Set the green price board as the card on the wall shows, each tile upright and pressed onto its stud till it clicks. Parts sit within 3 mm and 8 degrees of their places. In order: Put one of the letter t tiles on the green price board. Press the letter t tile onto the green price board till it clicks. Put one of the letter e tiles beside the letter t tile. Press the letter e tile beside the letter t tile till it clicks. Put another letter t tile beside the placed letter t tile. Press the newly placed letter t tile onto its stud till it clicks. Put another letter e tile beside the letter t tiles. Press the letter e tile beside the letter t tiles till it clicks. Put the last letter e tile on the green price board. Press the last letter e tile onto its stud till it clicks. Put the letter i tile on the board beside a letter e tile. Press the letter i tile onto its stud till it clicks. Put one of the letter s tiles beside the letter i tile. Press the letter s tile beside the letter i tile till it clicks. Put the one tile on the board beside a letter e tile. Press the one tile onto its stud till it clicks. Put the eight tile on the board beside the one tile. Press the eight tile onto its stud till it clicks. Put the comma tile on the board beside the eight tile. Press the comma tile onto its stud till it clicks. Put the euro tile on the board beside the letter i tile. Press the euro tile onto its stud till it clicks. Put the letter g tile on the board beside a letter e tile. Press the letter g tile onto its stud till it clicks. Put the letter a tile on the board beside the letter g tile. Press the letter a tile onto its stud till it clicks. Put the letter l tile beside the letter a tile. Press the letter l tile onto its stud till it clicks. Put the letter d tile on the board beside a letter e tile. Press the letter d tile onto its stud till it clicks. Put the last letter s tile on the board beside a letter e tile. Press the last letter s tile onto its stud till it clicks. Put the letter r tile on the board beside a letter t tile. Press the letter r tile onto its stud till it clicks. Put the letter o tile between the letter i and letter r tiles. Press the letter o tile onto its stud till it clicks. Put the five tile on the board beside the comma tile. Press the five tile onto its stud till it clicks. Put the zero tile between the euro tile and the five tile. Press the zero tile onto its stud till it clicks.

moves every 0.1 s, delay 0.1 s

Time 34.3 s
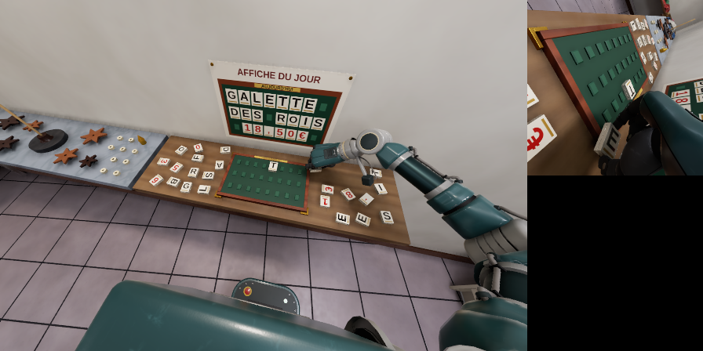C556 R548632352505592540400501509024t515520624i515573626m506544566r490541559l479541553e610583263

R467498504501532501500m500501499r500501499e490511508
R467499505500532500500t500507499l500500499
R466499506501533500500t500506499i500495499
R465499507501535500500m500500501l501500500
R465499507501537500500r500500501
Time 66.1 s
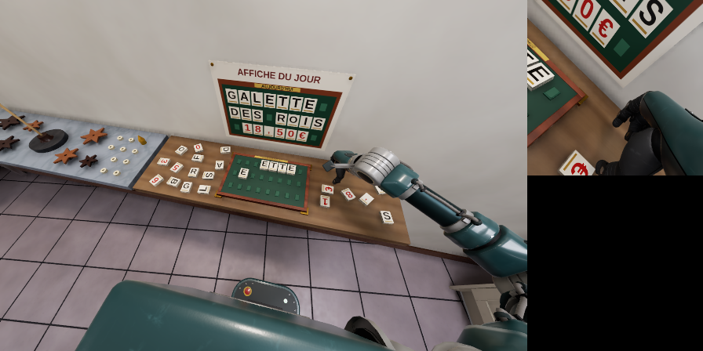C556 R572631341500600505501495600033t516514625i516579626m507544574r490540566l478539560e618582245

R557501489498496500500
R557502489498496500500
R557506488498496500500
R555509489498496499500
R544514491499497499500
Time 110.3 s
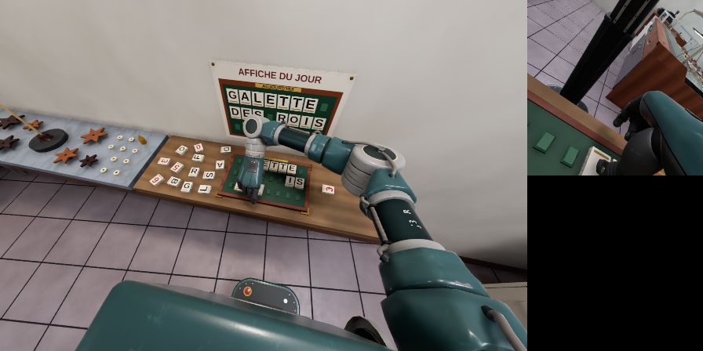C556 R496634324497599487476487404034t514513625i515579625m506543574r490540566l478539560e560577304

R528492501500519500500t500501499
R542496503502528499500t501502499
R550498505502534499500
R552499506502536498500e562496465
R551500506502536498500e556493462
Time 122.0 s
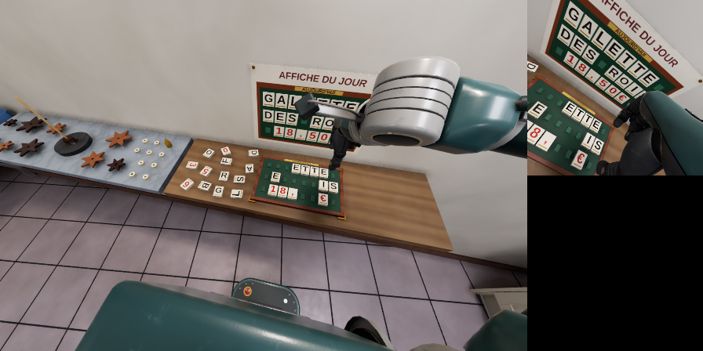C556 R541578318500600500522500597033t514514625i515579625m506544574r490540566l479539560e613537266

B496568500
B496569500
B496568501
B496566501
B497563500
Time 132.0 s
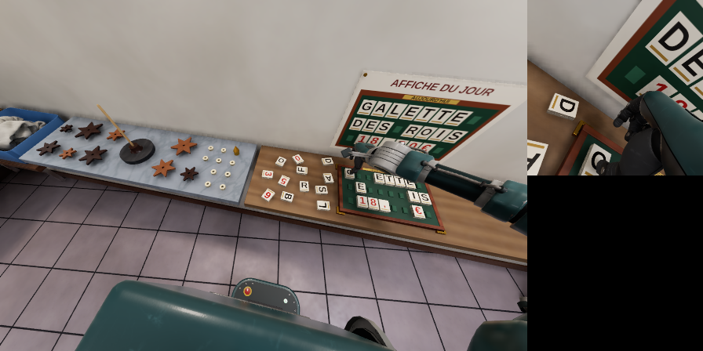C556 R587634356503599514521486597032t515514624i515579625m506543574r490541564l478539559e619562257

R499514499r500500502
R499518497
R499521497
Rt501499501
hold
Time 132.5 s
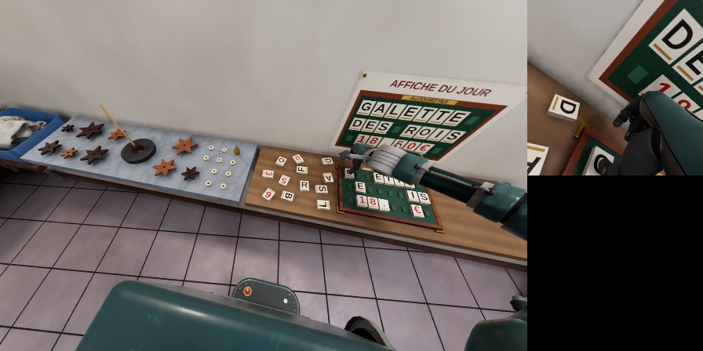C555 R587636358503599514521485597030t513517623i515579625m506543574r490541566l479539559e619563260

Rt503497502
R501519499t503496502
R501510500t504496502
R501495500t504496502
R495488498501498499500
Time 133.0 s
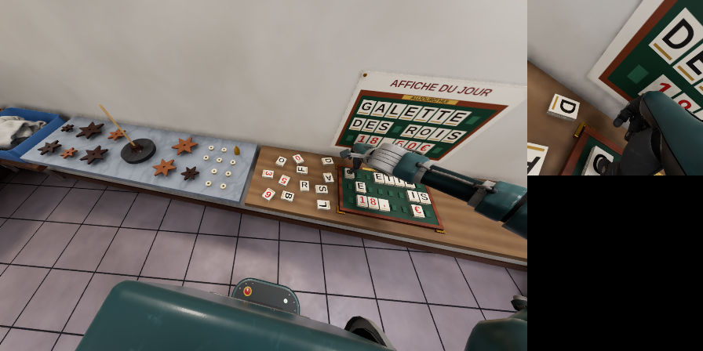C556 R587635357503599512521487597032t516514625i515579625m506543574r490541566l479539559e619562258

R484488493499495500500
R469495484496490500500t499501499e500491502
R456501477493485500500t498502499
R455509478492485501500
R464517483493488501500
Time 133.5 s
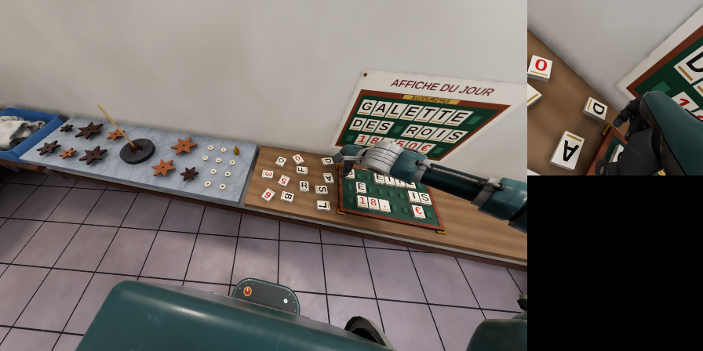C556 R571634348500600504502496600032t515514624i515579625m506543574r490541566l479539559e618559260

R477517489496492500500
hold
R497501498
R499499499500500500500
hold
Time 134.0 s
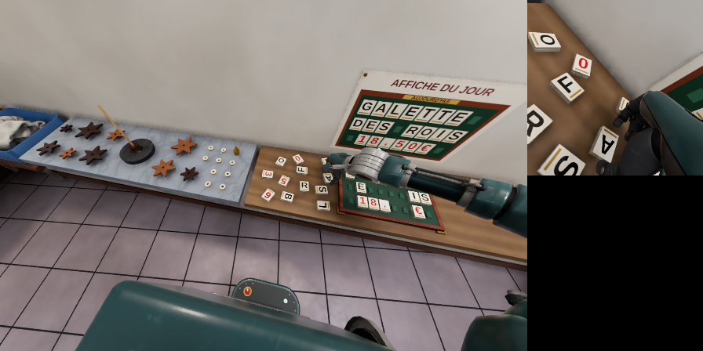C556 R565639345500600500494500600032t515514624i515579625m506543574r490541566l479539559e617561262

R500502500
R500507500
R500510500
R499509500
R499506500t500505500i500495500
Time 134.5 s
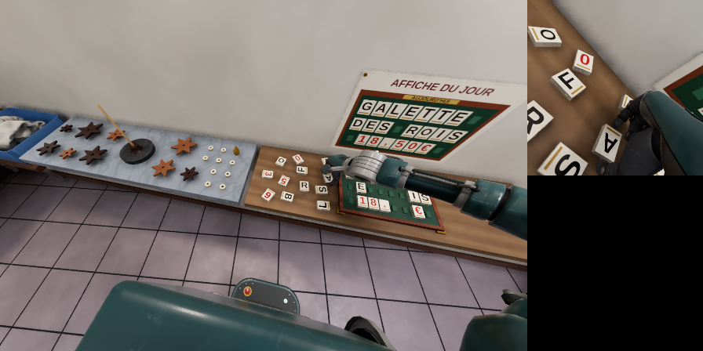C556 R565642346500600500494500600032t515514624i515579625m506543574r490541566l479539559e616562262

hold
Ri500495500
Rt500504499i501495499
Rt501519496i502480496m500500498r500500498l500500498
Rt503533490i505468490m500500497r500500497
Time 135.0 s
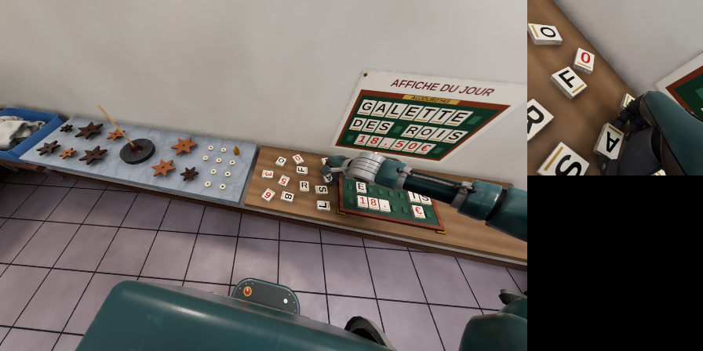C556 R565643346500600500494500600023t515521624i515573625m506543574r490541565l479539559e616563262

R498495499t503535488i505466488m500500497l501500497
R498487499t503531490i504469490m500500497r500500497
R499484500500497500500t503526493i500474492m500500497r500500497l501500498
R499489500500490500500t504521495i498478494m500500497l500500498e502489498
R497494499499481500500t505516497i499484496m500500497r500500497l500500498e501486500
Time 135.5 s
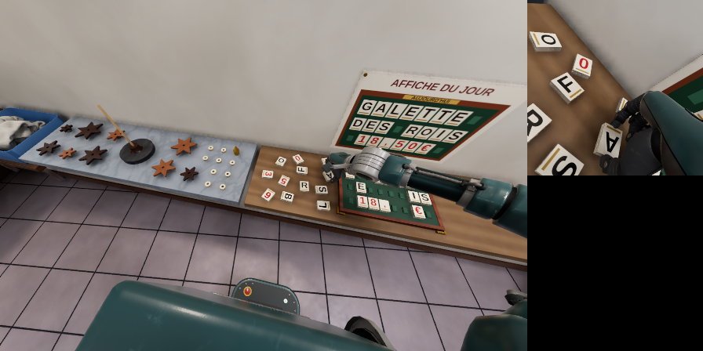C556 R565638346500600500491500600021t514522624i517572625m506544569r490540561l479539555e617561262

R496496500499473500500t504512498i501489498m500500497l500500498e499483504
R496496501500470500500t502509499i501492499m500500497r500501497l500501498e498480507
R497497501500471500500t500506499i500494499m500500497
R497497501500473500500t499504499i499496499m500501499r499501499l500501499e498502504
R496499501500472500500t499503499i500497499m500501501r499501501l500501501e499521501
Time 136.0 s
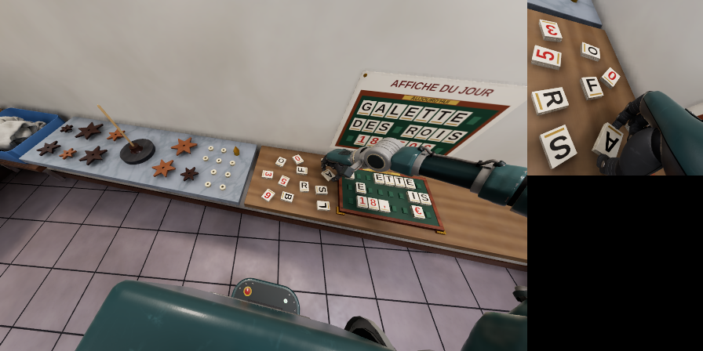C556 R564637347501600499441501581024t517520624i515573625m506544564r490541557l479540552e616554264

R496500500500469500500i500497500m500500503r500500502l500500502e498528501
R496501499500466501500t500507499i501494499r500500502e494524507
R495501500500465501500t501512498i502489498m500500501e489518515
R494503501500465501500t501516497i502484497m500500499r500501499l500500499e485516521
R495504501500465500500i502485497m500500497r500501498l500501498e482513524
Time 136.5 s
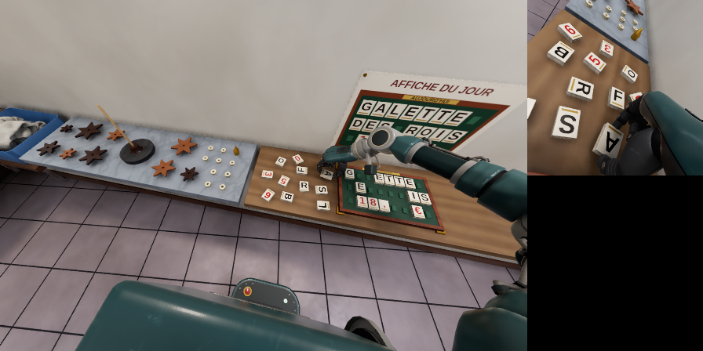C556 R562638348500600499405500532023t516521624i515573625m506544567r490542559l478540554e612565270

R496505500500470500500r500501497e482510523
R497505500500478500500t500513498i501488498m500501498l500501498
R498506500501487500500t500511498i501490498
R498508499501494500500t500509499i501491499m500501499
R499508498500499499500t500506499i501493499
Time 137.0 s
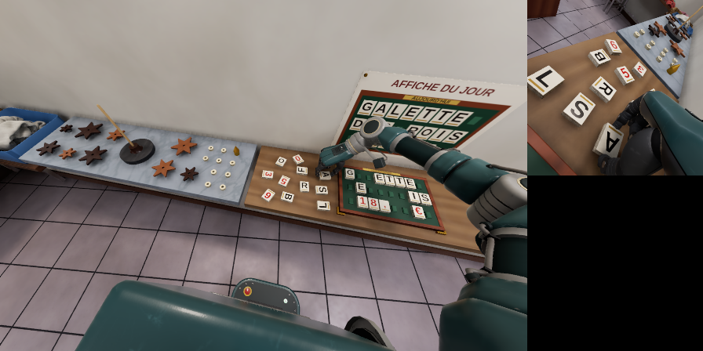C556 R561641348499600500400499497023t516521624i515573625m506545564r490543557l478542551e606569277

R499506499t500504499i501495499m500500501r500500501l500500501
R499503500t500502500i500498500m500500501
Rt500501500i499500500r500500499l500500499
Rt501500500i500501500m500500499r500500499l500500499
Rt500499500i500502500
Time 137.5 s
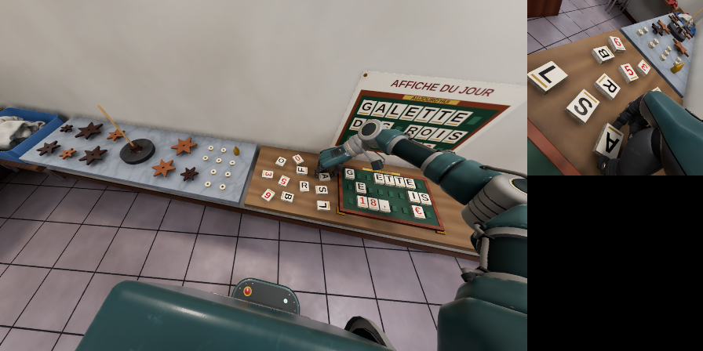C556 R561643348500600500400500497026t516519625i514574625m506545564r490542556l478542551e605570278

Rt500498500i500503500
Rt500497500i500504500
Rt499496500i500507500m500499505r500498503l500500501
Ri500507500m500498507r500498506l501498505
Rm500498507r500500505l501499503
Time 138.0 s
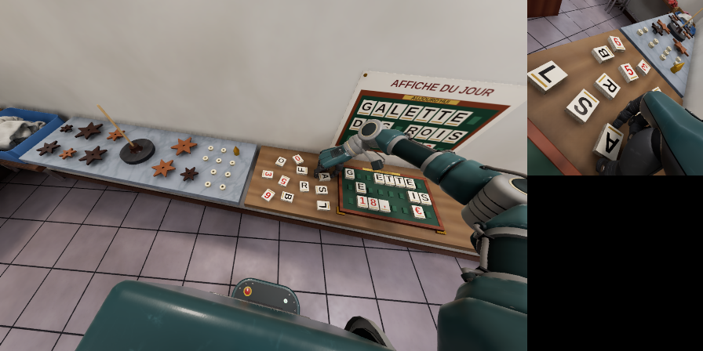C556 R561643348500600500400500497032t515515625i515579625m506544568r490541559l478541553e605570278

Rt499500500i501503500m500500506r500500503l501498505
R499494499t500496500i501507500r500500502l501499504
R499485499t500500499i501503501r500500502l501499504
R499484499500504500500t500501500i500498501m500500501r500500502l500500502
R499490499500510500500i500495500m500500501r500500502
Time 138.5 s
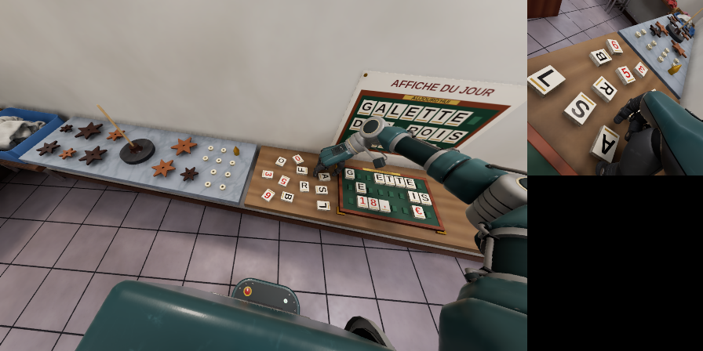C556 R561639348500600500400500499035t515514624i516584626m506544574r490541564l479539559e606568277

R499495499500519500500i499496499e511494487
R499496499501528500500r500499502e515491482
R499496499501533500500i500499500e516488479
R498497499500535500500
R498497499500534499500
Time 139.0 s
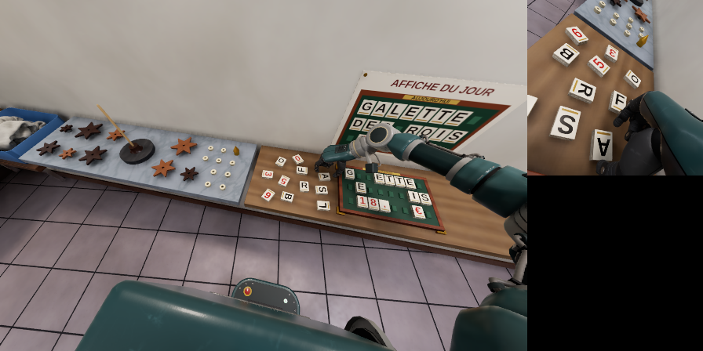C556 R561637348500600500409500542032t515514625i515579625m506544574r490540566l478539559e612564269

R499498499500532499500
R499498499500531500500
R498499499500529500500
R498499499500528500500
R498499500500530500500
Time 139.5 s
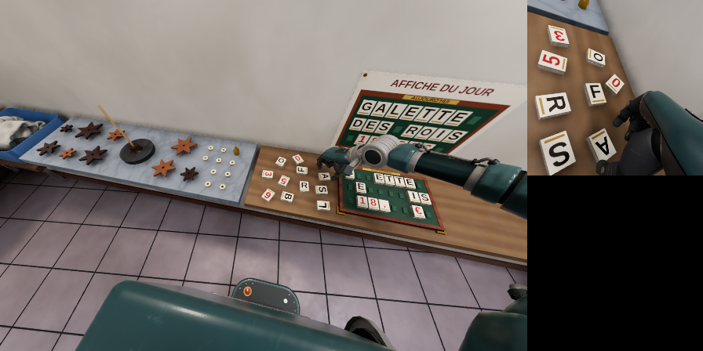C556 R561636348500600499451501587032t515514625i515579625m506544574r490540566l478539559e616555265

R499499500501533500500e502525493
R499499500501535500500
R501499500501536499500
R499498501501536499500
R498500500500536500500
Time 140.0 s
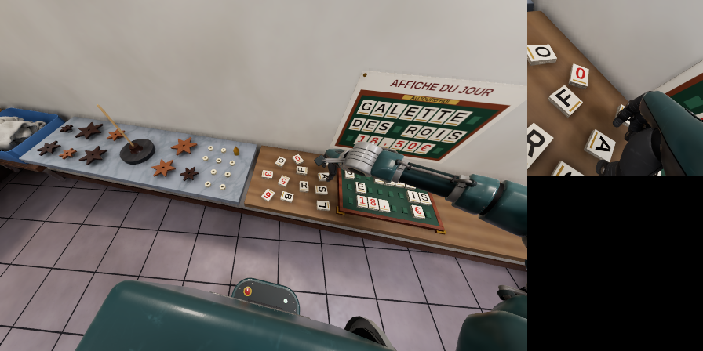C556 R562636348500600500514500599032t515514625i515579625m506544574r490540566l478539559e614565266

R498501500500535500500e486507521
R499500500500534499500
R499500499500525499500
hold
hold
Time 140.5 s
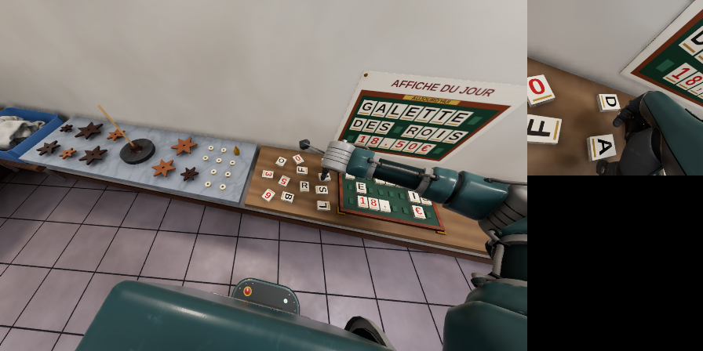C556 R562636348500600500559500581032t515514625i515579625m506544574r490540566l479539559e609569274

hold
hold
R498500500500515500500
R499501500500530500500
R498502500500535499500e479510522
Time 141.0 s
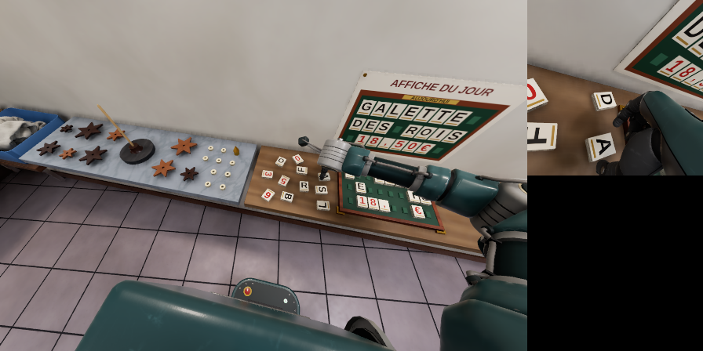C556 R562637348499600500575500567032t515514625i515579625m506544574r490540566l479539559e605571278

R498502500500535499500
R499502499500534499500
R499503499500533500500
R499503499500527500500e483508512
R499502499500518499500
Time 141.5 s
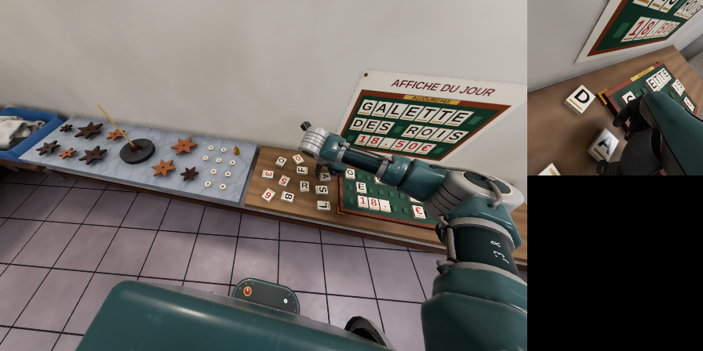C556 R562638348500600500599500512032t515514625i515579625m506544574r490540566l479539559e594577287

R499501499500509499500
R499500499500503500500
hold
hold
hold
hold
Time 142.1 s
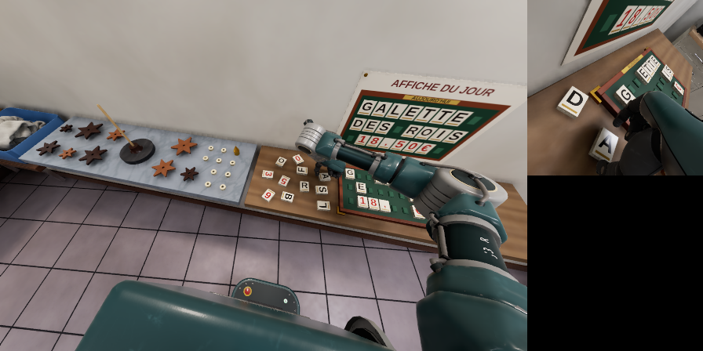C556 R562639348500600500600500504032t515514625i515579625m506544574r490540566l479539559e592578288

R499505498500501500500
R499511497500503500500
R499511497
R499508499t500503500i500497500
R499504499t500505500i500495500
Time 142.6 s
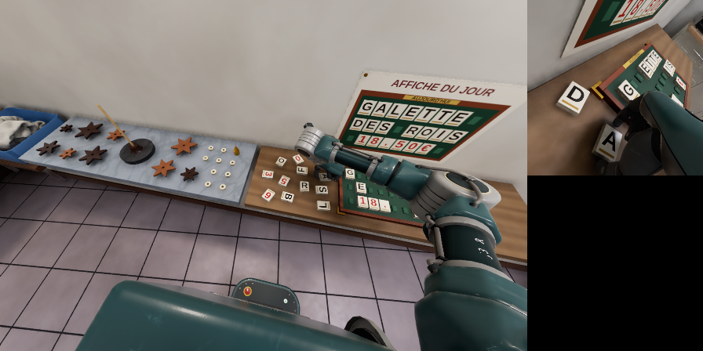C556 R562643347500600500600500501032t515514625i515579625m506544574r490540566l479539559e592580288

Ri500495500
Rt500505500i500496500
Rt502520496i502481496m500500499r500501498l500500499
Rt504538487i505464487m500500497r500500497l501500497
R499499499t503531490i504471490
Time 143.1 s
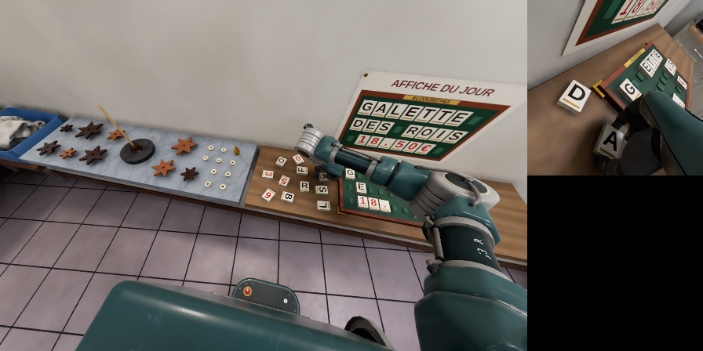C556 R562643347500600500600500501022t515521624i514572625m506544573r490540565l479539558e592580288

R499492499t501521495i503480495m500500497r500500497l501501497
R500483500500499500500t500513497i503486497m500500497r500500497e504486502
R505478499500493500500t500509498i501490498m500500497r500500497l500500498e511475500
R511479498500485500500t500506499i501493499m500500497r500500497l500500498e519475492
R520483498500476500500t500505499i501495499m500500497l500500498e527480481
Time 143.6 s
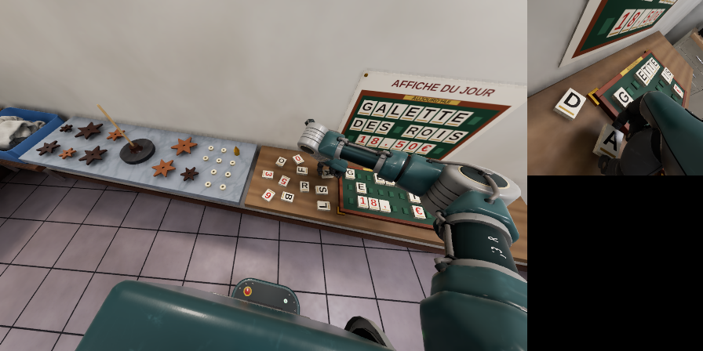C556 R565635347500600500599500512023t515520624i515572625m506544568r491540560l479540554e597572286

R526488499500469500500t500504500i500497500m500500497r499501498l500501498e533483471
R529492499500465500500l500501500e535488463
R529496499500464500500t500508499i500492499r499502499l500501500
R529499499500464500500m500501499l500501499
R529501498500463500500
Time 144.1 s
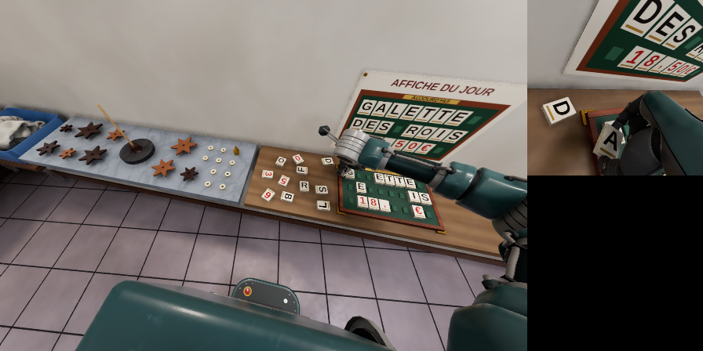C556 R580632347500600500572500569024t515520624i515573626m506544565r490542558l478541553e614565267

R529503498500464500500t500506499i501494499m500500501l501500500
R528505498500466501500t500504499i501495499r500500501l501499502
R522505499500472501500i501496499m500499503r500499502
R515505499501481500500t500504500m500500503r500499503l500499503e506495484
R507503500501490500500t500506499i500495499m500500503e502495495
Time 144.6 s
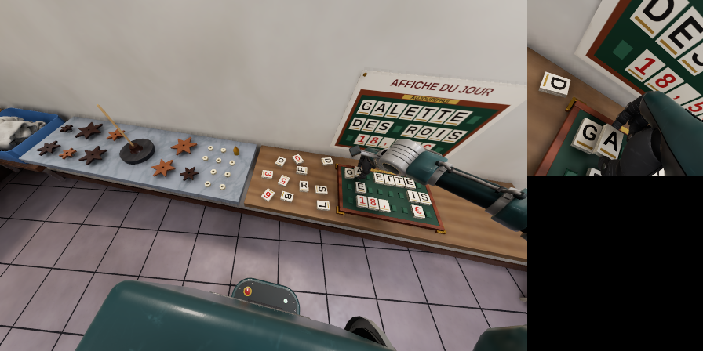C556 R593634347500600500525500597024t515519624i515573625m506544567r490541560l479540554e621562251

Rt501510499i501490499m500500501l500500501e501499497
Rt501514498i501487498m500500498r500501498l500501498
Rt501512498i501488498m500500497l501501498
Rt501509498i501491498m500500497r500501497l501501498
Rt501507499i501493499m500501498l500500498
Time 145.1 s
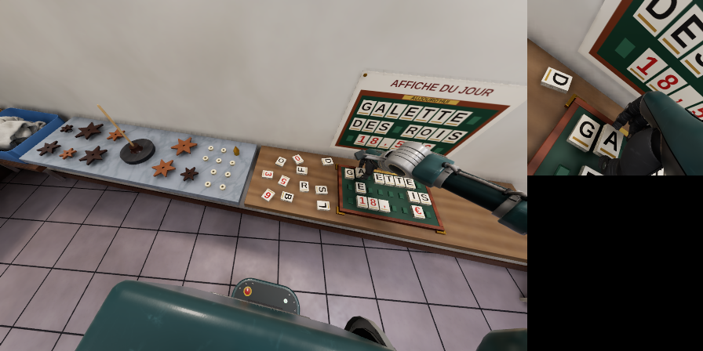C556 R594635347500600500522500597023t515520624i515572626m506544566r490542559l479541553e621562250

R499502499t501505499i501495499r500500499l500500499
R499507500t500504499i500496499m500500502r500500501l500499501
R499510500t500504500m500499503r500499502l501499503
R499510500m500499504r500499503
R499506499t500502500i501498500m500500501r500500501l500500501
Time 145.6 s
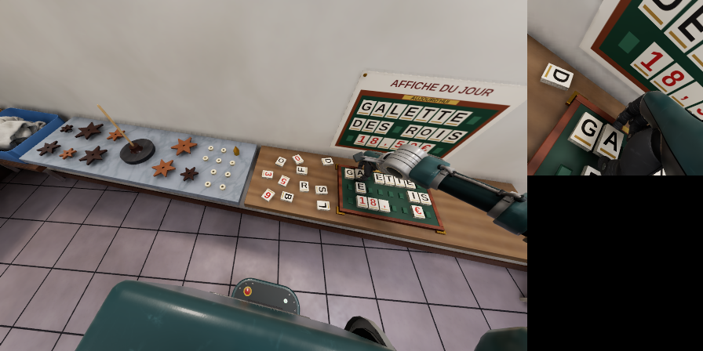C556 R594639347500600500522500597024t515519625i515572625m506544568r490541560l479540555e621563251

R499502499t500500499i501500500m500501498r500500498l500500498
Rt500499499i500501500m500501497r500500498l500500498
Rt500499500i500502500r500501498
Rt500497500i500502500l500501499
Ri500502500
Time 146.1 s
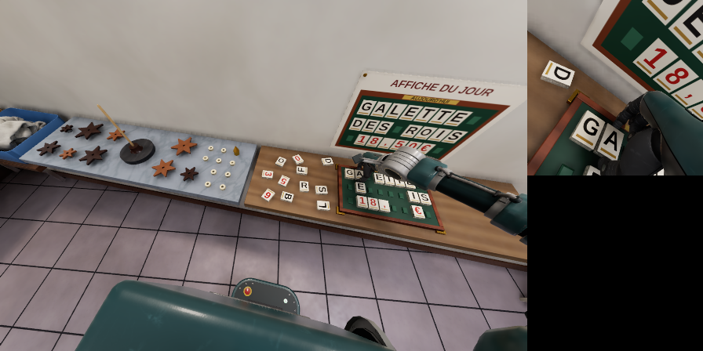C556 R594639347500600500522500597027t515518624i515575625m506545566r490542558l478540553e621564251

R499495499t500494500i500504500
R499487499t500494500i500503500
R499484502502500499500t500494500
R500488509506500499500t500498500i500501500m500499502r500500502l500500502
R502495515509500498500t500501500i500501500m500499505r500498503l501499504
